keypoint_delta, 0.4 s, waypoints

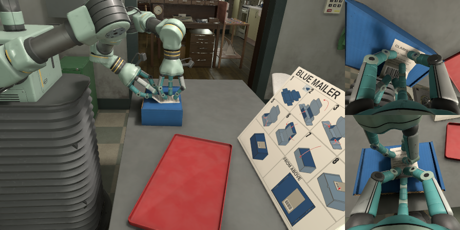R -60 371 884, 79 61 3, -33 46 -82, 8, tips 0 -12 148, 10 4 146, -10 9 148. L 8 384 888, 1 100 0, 88 -1 -47, 28, tips 0 21 146, 19 -12 146, -19 -11 146. Base. Camera 1308, 2 47 88, 100 -4 0

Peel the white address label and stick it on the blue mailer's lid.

R501499500503495511495506490t500494499i504504500m491501498 L501509500504501497492500503t500507503i501501502m497501502 B500500500
